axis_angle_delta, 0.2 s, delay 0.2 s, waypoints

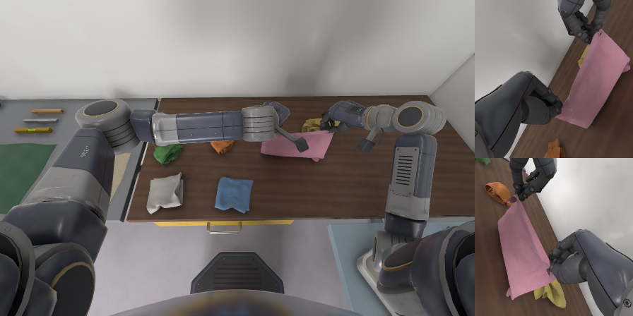R 517 -292 994, 27 0 -96, 73 65 20, 0, tips 15 49 120, 23 57 126, 3 55 125, -13 49 121, -27 51 110. L 515 -118 993, 26 1 -97, -81 55 -21, 0, tips 15 -43 124, 22 -51 126, 5 -43 123, -12 -47 122, -28 -49 109. Base. Head 0 57. Camera 104 -2 1470, 54 0 -84, 0 -100 0

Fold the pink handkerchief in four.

right position: -2.8 -0.2 -2.4; rotation: 0.01 0.99 -0.14 3.0; thumb: 0.5 2.6 -1.5; index: -0.3 -2.3 -1.1; middle: 0.1 -1.1 -0.6; ring: 0.0 0.1 0.0; little: 0.0 0.1 0.0
left position: -2.8 0.0 -2.3; rotation: 0.04 -1.00 0.02 1.2; thumb: 0.6 -3.8 -2.3; index: -0.4 2.5 -1.2; middle: 0.0 0.7 -0.4; ring: 0.0 -0.1 0.0; little: 0.0 -0.1 0.0
base: 0.1 0.1 0.0
